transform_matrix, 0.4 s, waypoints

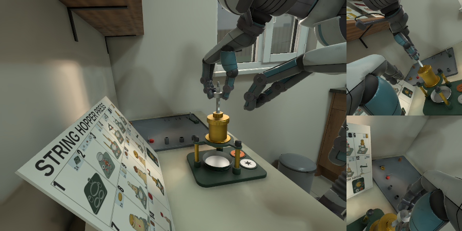R 594 -25 259, 0 -1 -100, 55 -83 1, 23, tips 22 36 153, 34 79 155, 9 79 155. L 536 192 235, 26 -36 -89, -51 73 -45, 119, tips 21 14 152, 30 -130 154, 6 -130 154. Base. Camera 742 435 344, -1 -95 -30, -100 4 -7
right matrix: 0.834 0.551 0.000 0.594 0.551 -0.834 -0.009 -0.025 -0.005 0.007 -1.000 0.259; gripper: 0.023; thumb: 0.022 0.036 0.153; index: 0.034 0.079 0.155; middle: 0.009 0.079 0.155
left matrix: -0.818 -0.513 0.259 0.536 -0.575 0.733 -0.364 0.192 -0.003 -0.447 -0.895 0.235; gripper: 0.119; thumb: 0.021 0.014 0.152; index: 0.030 -0.130 0.154; middle: 0.006 -0.130 0.154
base: 0.000 0.000 0.000

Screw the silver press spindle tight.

right matrix: 0.297 0.955 0.004 0.593 0.955 -0.297 -0.003 -0.027 -0.002 0.005 -1.000 0.259; gripper: 0.029; thumb: 0.022 0.033 0.153; index: 0.034 0.083 0.154; middle: 0.009 0.083 0.154
left matrix: -0.818 -0.516 0.252 0.536 -0.575 0.737 -0.356 0.192 -0.002 -0.437 -0.900 0.234; thumb: 0.021 0.013 0.152
